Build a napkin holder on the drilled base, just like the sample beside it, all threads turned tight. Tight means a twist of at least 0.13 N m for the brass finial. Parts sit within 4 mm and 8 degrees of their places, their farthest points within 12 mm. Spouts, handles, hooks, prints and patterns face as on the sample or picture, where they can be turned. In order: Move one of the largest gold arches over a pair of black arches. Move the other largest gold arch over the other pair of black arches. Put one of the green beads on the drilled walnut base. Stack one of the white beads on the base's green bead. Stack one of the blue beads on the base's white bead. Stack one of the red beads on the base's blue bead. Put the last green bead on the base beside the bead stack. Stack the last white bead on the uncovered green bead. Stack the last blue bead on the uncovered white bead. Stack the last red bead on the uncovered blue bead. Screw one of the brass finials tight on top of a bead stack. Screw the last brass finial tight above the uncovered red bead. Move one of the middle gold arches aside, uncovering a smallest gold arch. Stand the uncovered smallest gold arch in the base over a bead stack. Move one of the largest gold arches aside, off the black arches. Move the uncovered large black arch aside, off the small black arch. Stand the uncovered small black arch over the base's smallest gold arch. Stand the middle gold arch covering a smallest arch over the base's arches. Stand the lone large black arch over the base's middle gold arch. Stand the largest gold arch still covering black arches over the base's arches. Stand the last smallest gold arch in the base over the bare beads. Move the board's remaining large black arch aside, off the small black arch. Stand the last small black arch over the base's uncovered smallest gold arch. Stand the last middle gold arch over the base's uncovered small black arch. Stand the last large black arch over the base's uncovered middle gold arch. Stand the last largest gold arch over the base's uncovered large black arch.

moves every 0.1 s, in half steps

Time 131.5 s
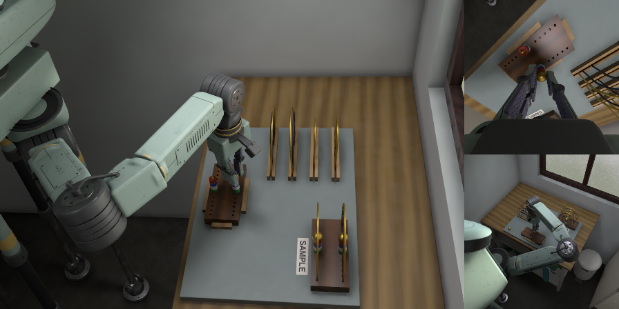C547 R476754469500600501576500565018e421689397

R500498500498606500500
R500498500500606502500e500498500
R498498500500604502500e502504500
R498500500500598502500
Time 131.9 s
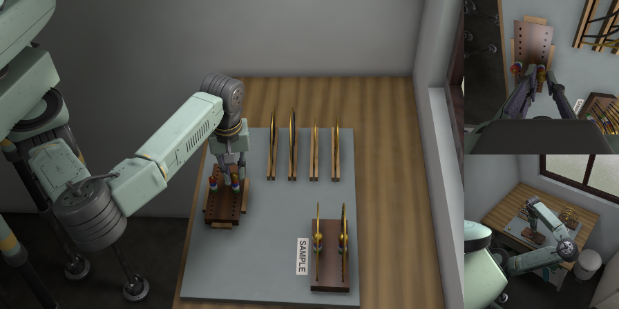C547 R476754469500600501600500502018e421689397

R498498500500562500500
R500498500500524500500
hold
R500498498500500502500
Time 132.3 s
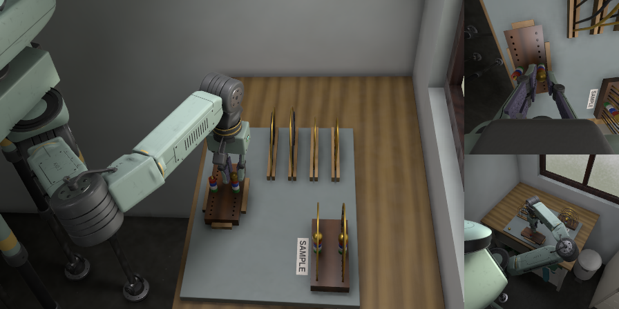C547 R476754469500600500597500474018e421687397

R500498500500500502510
R500498500500500500500
hold
hold
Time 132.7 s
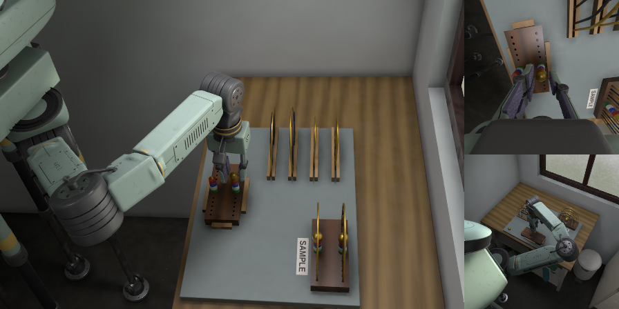C547 R476753469500600500597500474028e421687398

R500502500500492500500
R500502500500454500500e507524493
R500500500500412500500
R500500500500394500500
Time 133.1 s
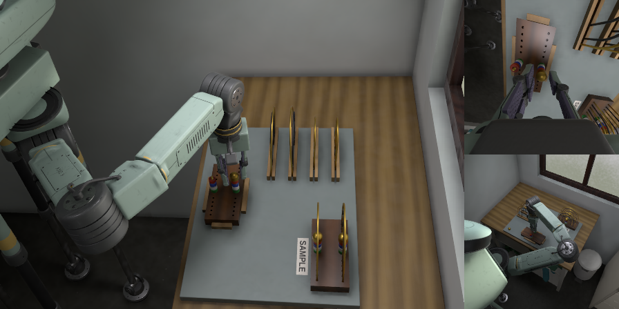C547 R476754469500600500598500518028e422691396

R500500502500392500500
R500500502500390500500e511540494
R500500500500388500500
R500500500500390500500
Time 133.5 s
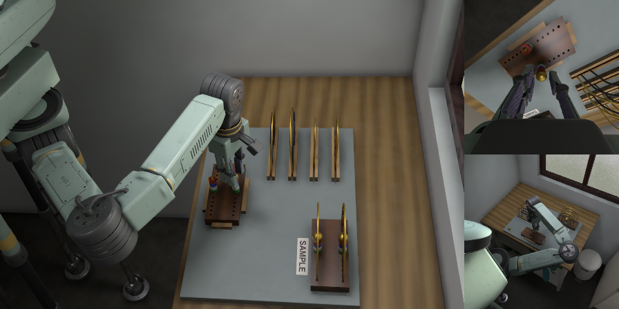C547 R476754469500600500553500585028e424699395

R500500502500390500500
R500500500500390498500
R500500500500390498500e507534497
R498500500500390500500
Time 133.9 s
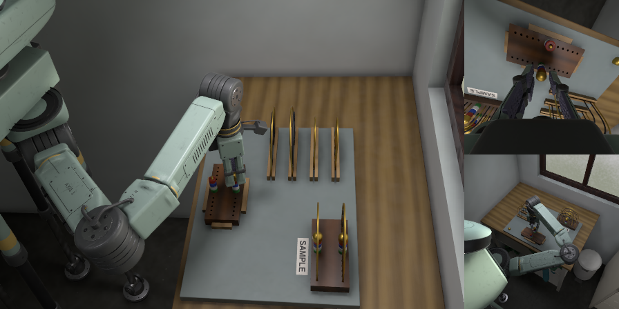C547 R476753469500600501483499598028e426706395

R500500500498390500500e500496500
R500502500498388500500
R498500500500392500500
R500500500502392500500e496492499
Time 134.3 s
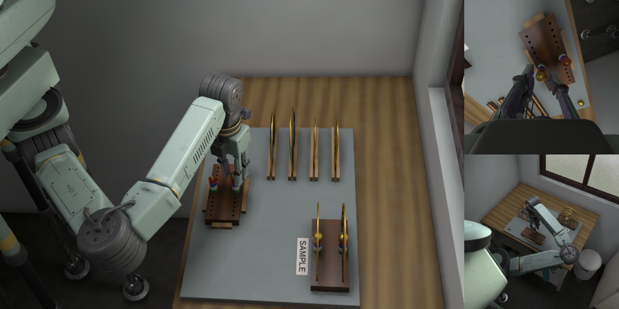C547 R475754469500600501411500545028e426708395

R500500500500390500500
R500500498500388500500
R500500500500388500500e500502500
R500500500500390500500e496486499
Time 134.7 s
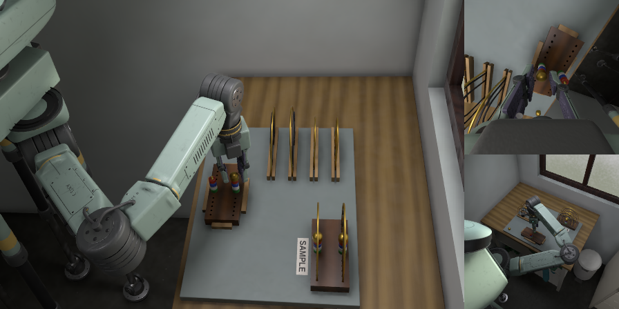C547 R476754469500600500407500463028e426707395

R500500500500390500500
R500500498500392500500e502508500
R500500500500390498500e496492499
R500500500500388498500
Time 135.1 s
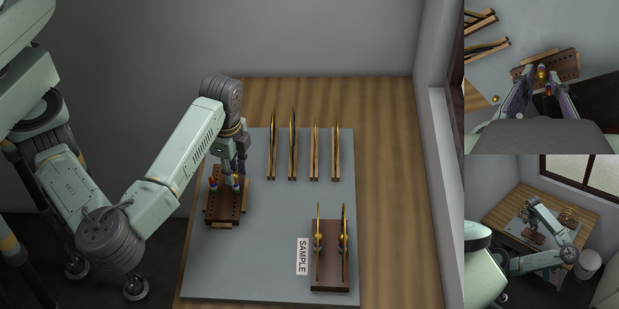C547 R475753469500600501464501407028e426706395

R500500500500390500500e502504500
R502500500500390500500e498486502
R502500500500388500500
R500500500500388500500
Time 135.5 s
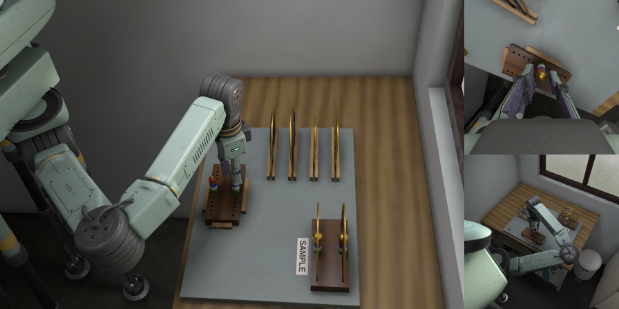C547 R476754469500600501545501410028e426706395

R500500500500394500500
R500500500500436500500
R500500500500478500500
R500500500
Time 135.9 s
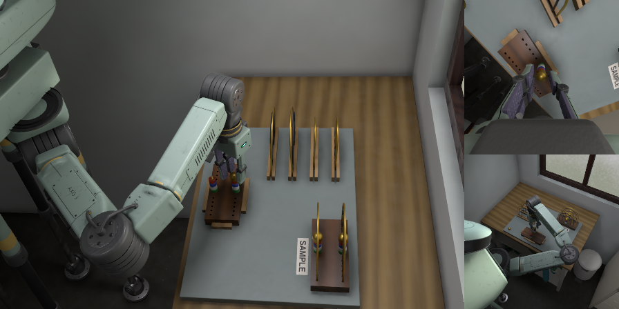C547 R476754469500600501576501435028e427710395

R500500500500500500485
hold
hold
hold
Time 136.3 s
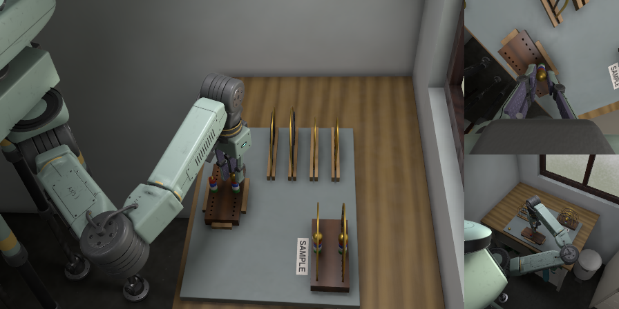C547 R476754469499600501576501435019e427710395

hold
hold
hold
R500500500500500500492
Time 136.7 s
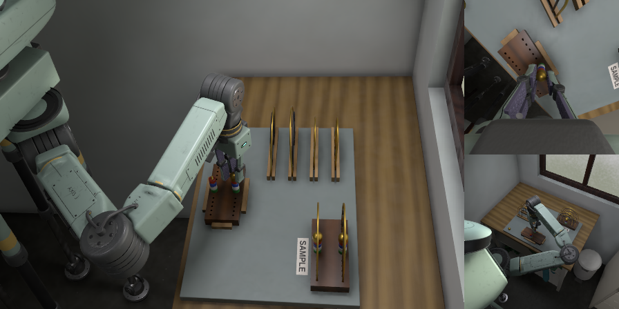C547 R476754469500600501576501435018e427710395

R500500500500508500500
R500500500500546500500
R500500500500588500500
R500500500500606500500
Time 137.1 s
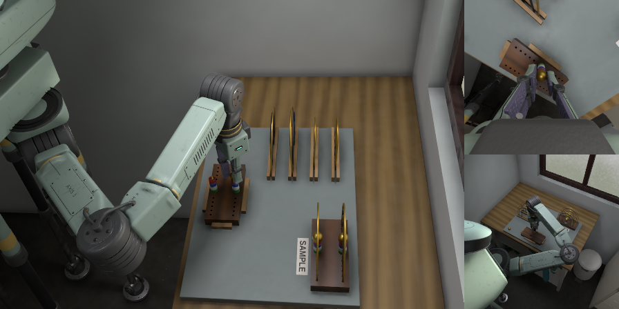C547 R476754469500600501540501409018e426708395

R500500500500612500500
R500500500500610500500
R500500500500612500500
R500500500500612502500
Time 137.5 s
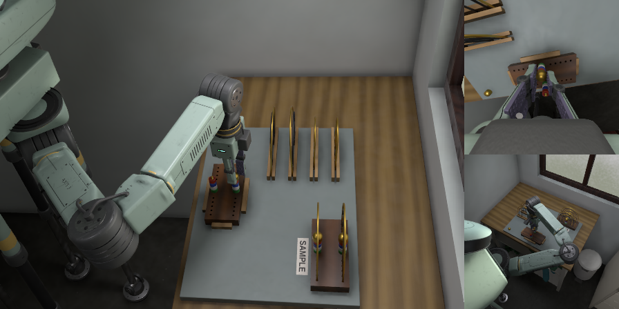C547 R476754469500600501459501409018e424701395

R500500500500610502500
R500500500500610500500e489458506
R500500500500612500500
R500500500500608500500
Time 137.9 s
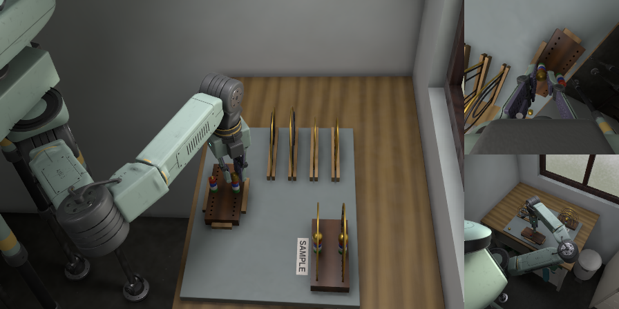C547 R476754469500600501405500469018e422692396

R500500500500610500500e497482506
R500500500500610500500e500496502
R500500500500610500500e500494502
R500500500500612500500e504506501
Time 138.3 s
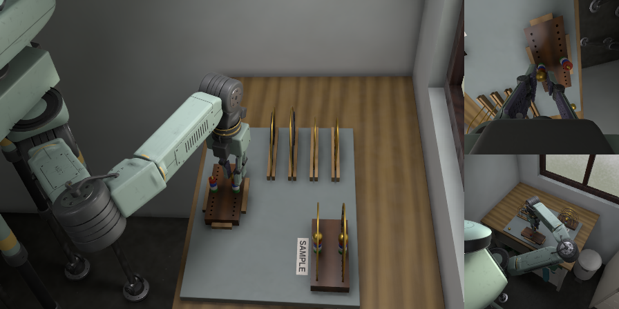C547 R476754469500600501408500540018e421689397

R500500500500610502500
R500500500500610502500e504504501
R500500500500610500500e502502500
R500500500500612500500e502502500
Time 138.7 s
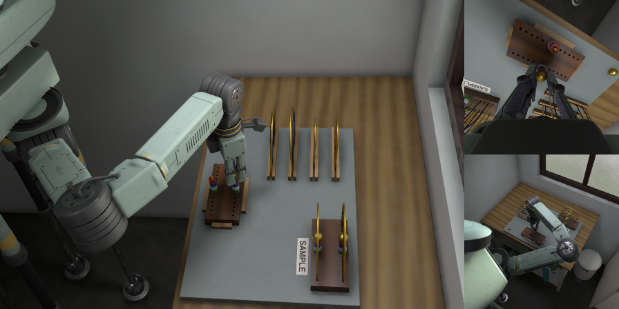C547 R476754469500600500477500597018e422690397

R500500500500610500500e500502500
R500500500500612500500
R500500500500610500500e502498502
R500500500500608500500e502502500
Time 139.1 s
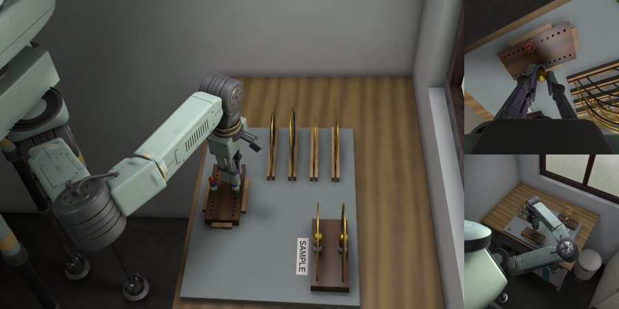C547 R476754469500600500557500582018e421689397

R500502500500610502500e504504501
R500500500500612502500e502502500
R500502500500612502500
R500502500500610502500
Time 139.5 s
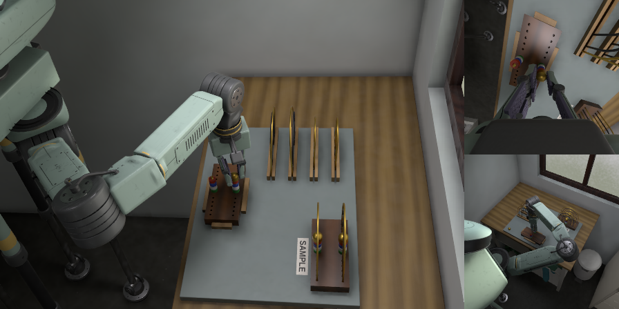C547 R476754469500600500599500514018e421688397

R500502500500604500500e490466510
R500502500500566500500
R500502500500522502500
hold
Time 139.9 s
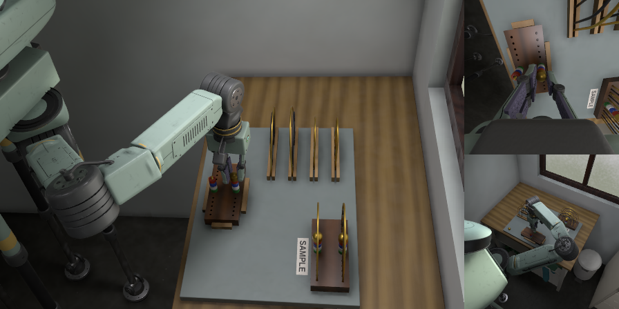C547 R476754469500600500597500474018e420683399

hold
R500502500500498500510
hold
R500500500
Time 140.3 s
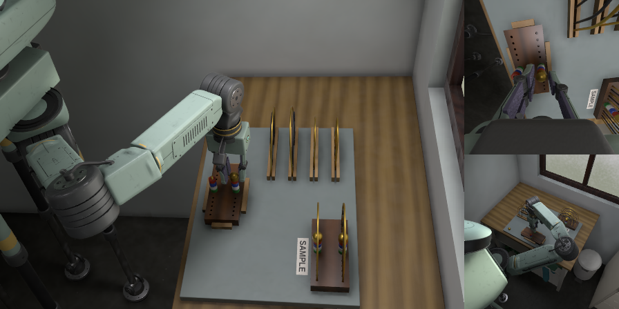C547 R476754469500600500597500474028e420683399

hold
R500500500500494500500
R500500500500456500500
R500500500500416500500
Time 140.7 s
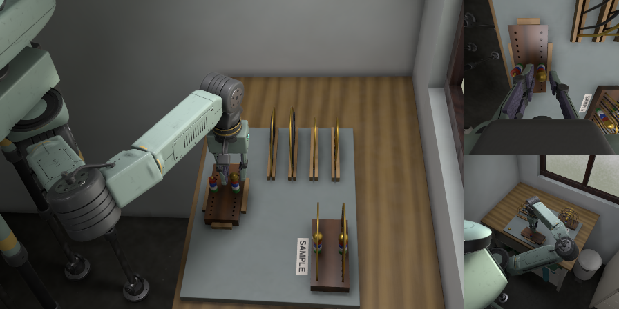C547 R476754469500600500600500497028e420684398

R500500500500396500500
R500500500500396500500
R500500500500394500500e512542490
R500500500500396500500
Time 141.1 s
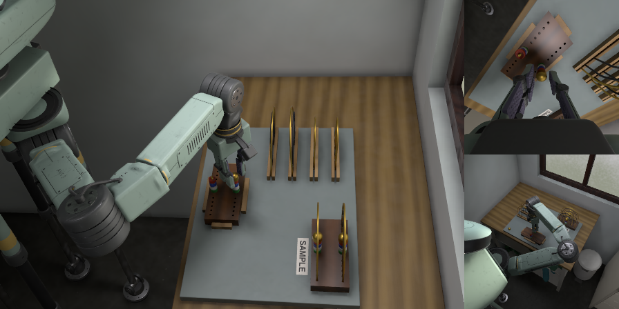C547 R476754469500600500572500569028e422692396

R500500500500392500500
R500500502500394500500
R500500502500394500500
R500502500500394500500e509538496
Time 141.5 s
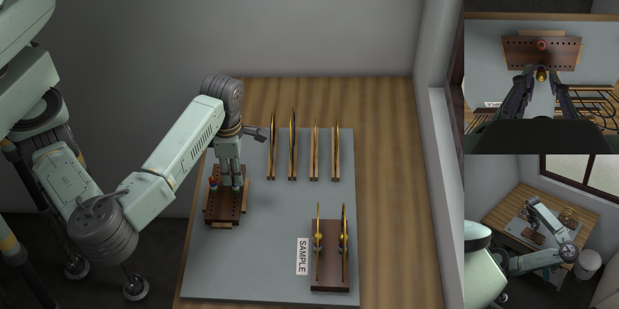C547 R476754469500600500501500600028e424700395

R500500500500394498500
R500500500500394498500
R498500500498394500500
R500500500498394500500e504508501
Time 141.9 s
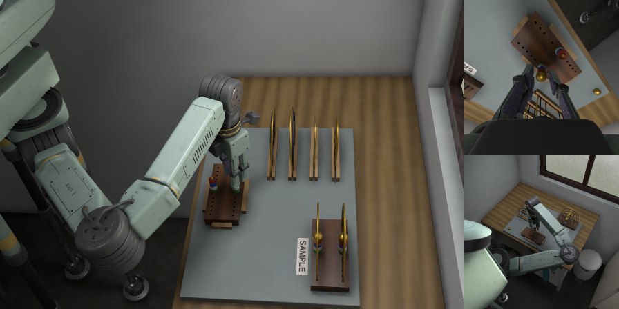C547 R475754469500600500429500570028e426706395

R500500500500394500500e496490499
R500500500500394500500
R500500498500394500500
R500500500500396500500e500500500
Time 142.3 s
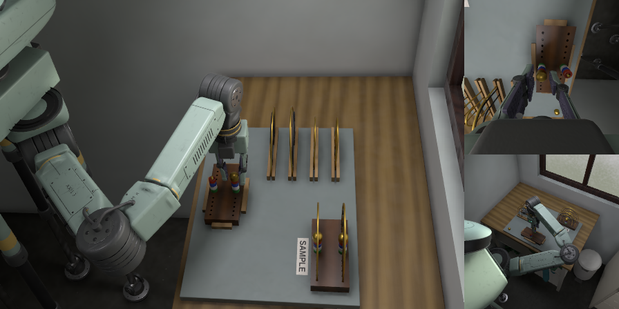C547 R476754469500600501400500499028e426707395

R500500500500394500500e498492500
R500500500500394500500
R500500498500392500500e500502500
R500500500500394500500e496488499
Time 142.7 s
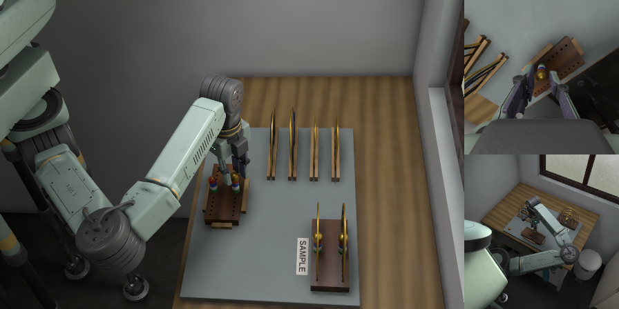C547 R476754469500600501431500428028e426707395

R500500500500394500500
R500500500500400500500
R500500500500440500500
R500500500500478500500
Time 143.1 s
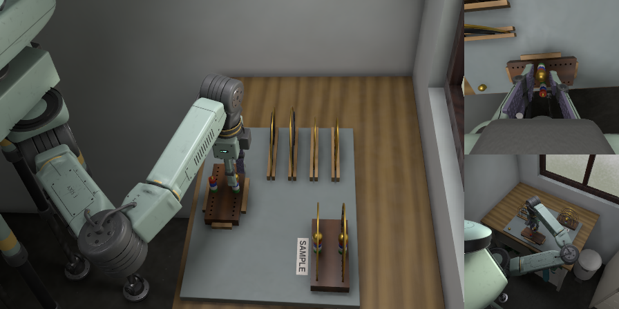C547 R476754469500600501480501402028e426709395

hold
R500500500500500500485
hold
hold
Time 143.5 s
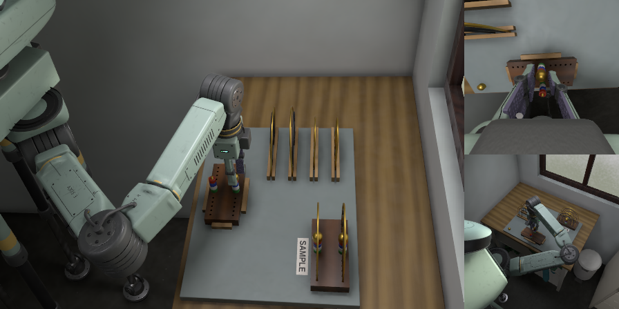C547 R476754469500600501482501402025e426709395

hold
hold
hold
hold
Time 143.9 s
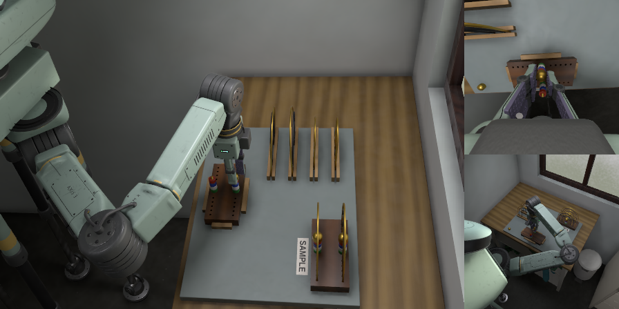C547 R476754469500600501482501402018e426709395

R500500500500500500492
R500500500500508500500
R500500500500544500500
R500500500500584500500
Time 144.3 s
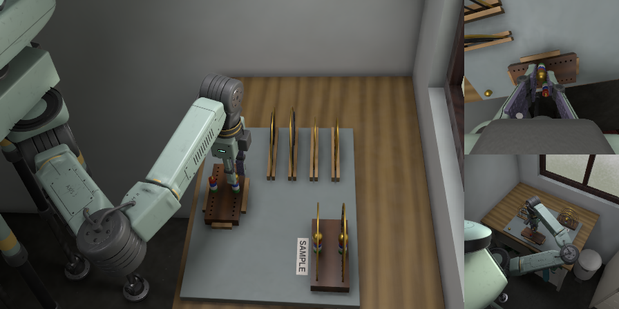C547 R476754469500600501460501408018e426708395

R500500500500602500500
R500500500500606500500
R500500500500606500500
R500500500500608500500
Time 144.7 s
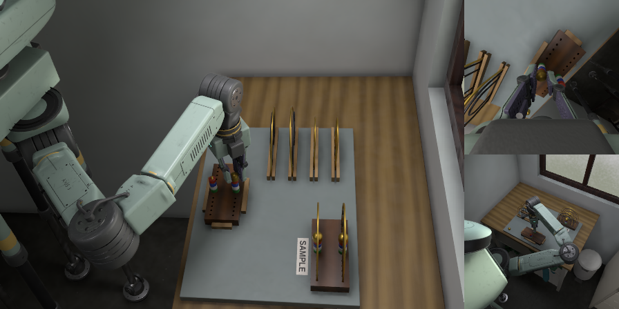C547 R475754469500600501407501464018e424701395

R500500500500608500500
R500500500500606500500
R500500500500604500500
R500500500500608502500
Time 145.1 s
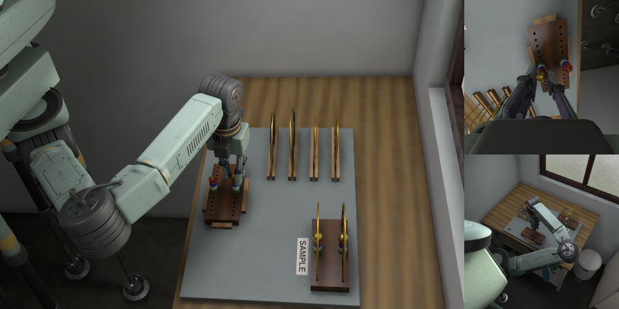C547 R476754469501600500409500542018e422694396

R500500500500606502500
R500500500500606500500e497486504
R500500500500606500500e500500500
R500500500500606500500e500496502
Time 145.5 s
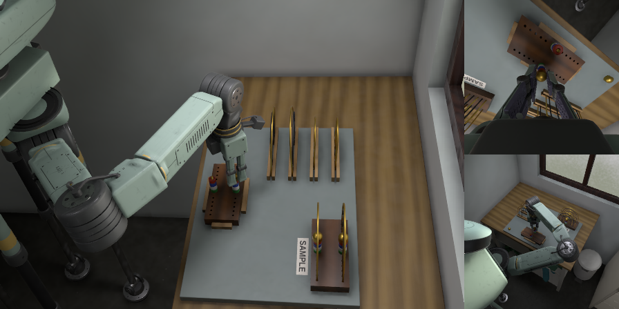C547 R476754469500600500466500594018e422690397

R500500500500606500500e500504498
R500500500500606500500
R500500500500608500500e500498500
R500500500500606500500e502506498
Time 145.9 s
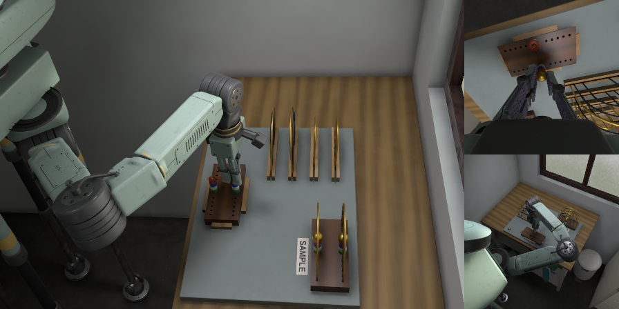C547 R476754469500600500544500590018e421689397

R500500500500608500500e500500500
R500500500500606500500e500506498
R500500500500606500500
R500500500500606500500e497486504
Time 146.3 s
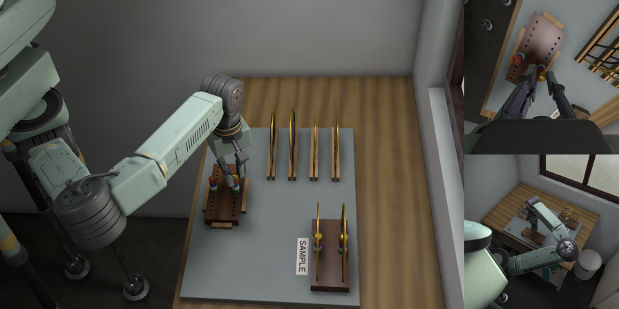C547 R476754469500600500595500531018e422689397

R500500500500606500500e500502498
R500500500502600500500
R500500500502564500500
hold
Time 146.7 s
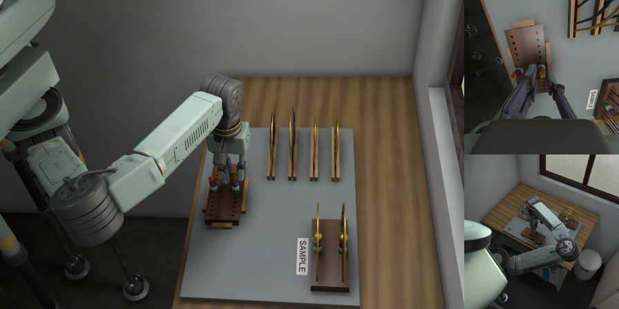C547 R476754469500600500597500474018e421687397

hold
hold
R500500500500500500510
hold
hold
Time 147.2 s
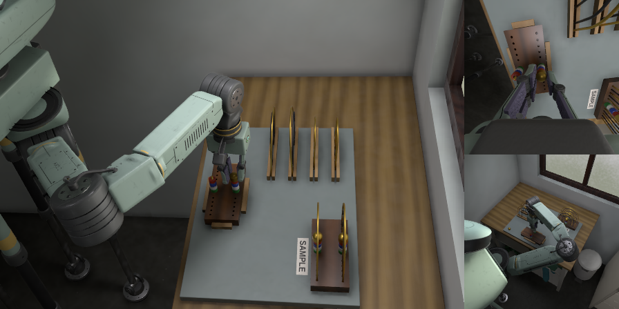C547 R476754469500600500597500474021e421687397

hold
hold
hold
R500500500500476500500
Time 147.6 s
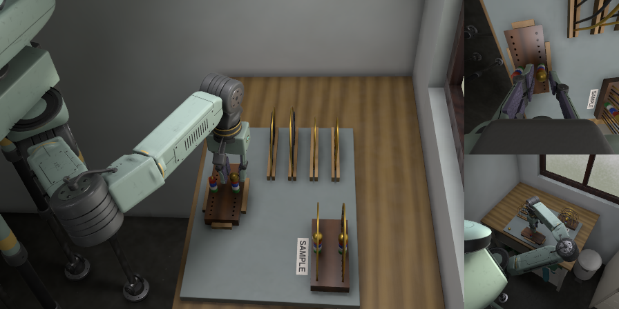C547 R476754469500600500597500476028e421687397

R500500500500432500500e509530494
R500500500500402500500
R500500500500396500500
R500500502500394500500
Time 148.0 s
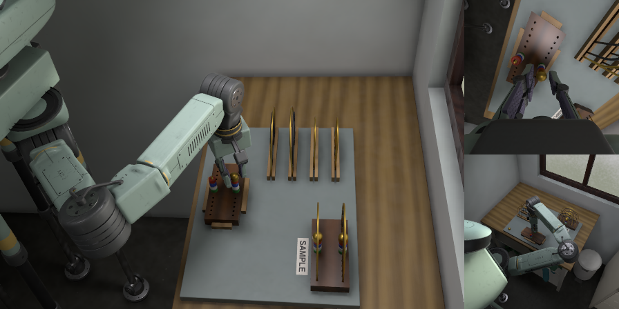C547 R476754469500600500589500545028e422693396

R500500502500392500500e513540496
R500500500500394500500
R500500500500394500500
R500500500500392498500
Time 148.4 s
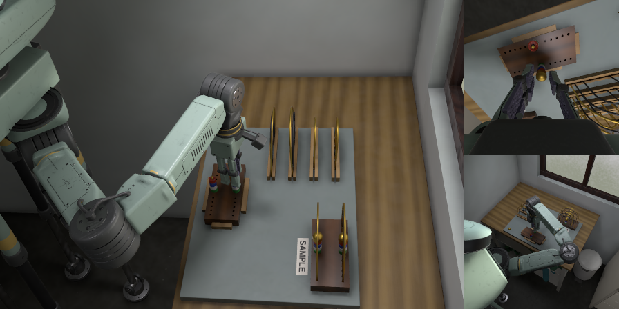C547 R476754469499600500538500593028e425701395

R500500500500394498500
R500502500498392500500
R500502500498394500500
R500500500500392500500e500500500
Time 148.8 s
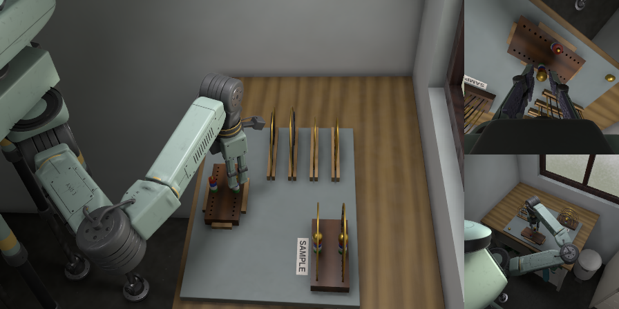C547 R476754469500600500450500587028e426707395

R498500500500394500500
R498498500500394500500
R500500500500394500500e498496500
R502500500500392500500e496486499
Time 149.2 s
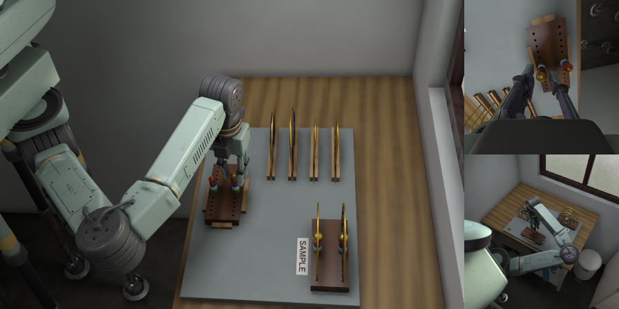C547 R476754469500600500403500525028e426707395

R500500500500392500500
R500500500500416500500
R500500500500460500500
R500500500500488500500
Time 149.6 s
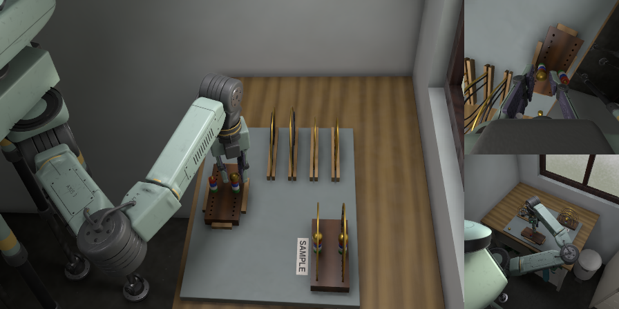C547 R476754469500600500403500478028e426708395

hold
R500500500500500500481
hold
hold
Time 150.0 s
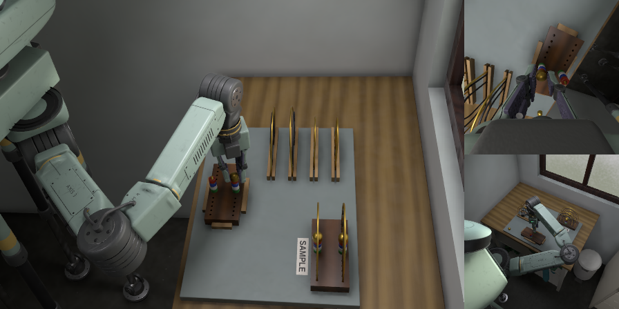C547 R476754469500600500403500477019e426708395

hold
hold
hold
hold
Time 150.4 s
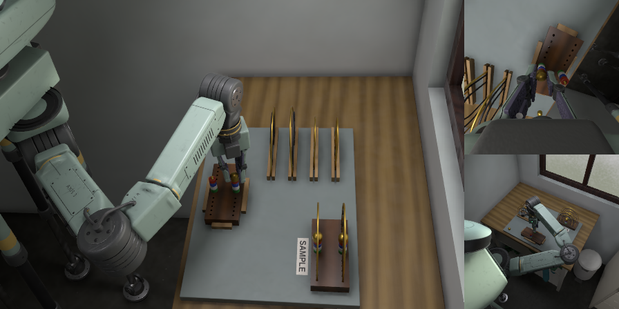C547 R476754469500600500403500477018e426708395

hold
R500500500500516500500
R500500500500544500500
R500500500500564500500
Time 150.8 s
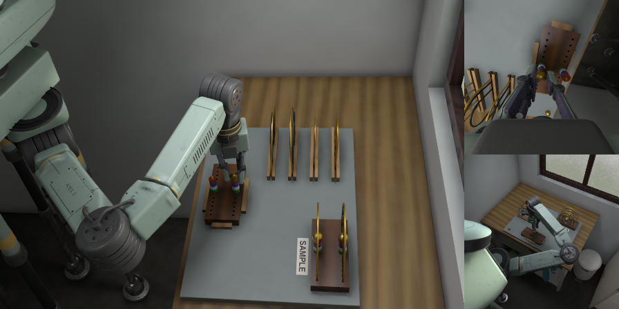C547 R476754469500600500400500498018e426707395

R500500500500568500500
R500500500500568500500
R500500500500564500500
R500500500500560500500
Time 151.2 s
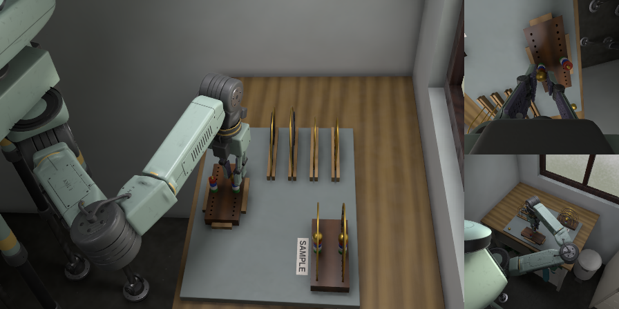C547 R476754469500600500411500546018e425702395

R500500500500558500500
R500500500500558500500
R500500500500558500500
R500500500500560500500
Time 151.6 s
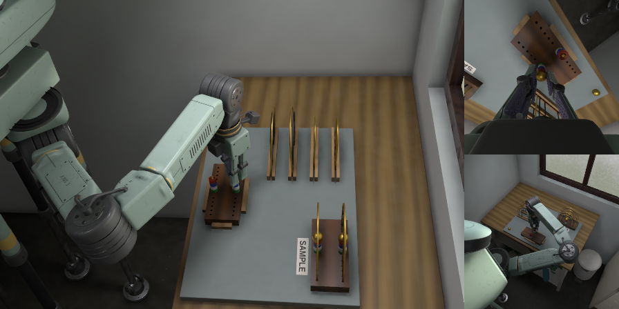C547 R476754469500600500435500576018e424698395

R500500500500558500500
R500500500500558500500
R500500500500558500500e496488501
R500500500500558500500
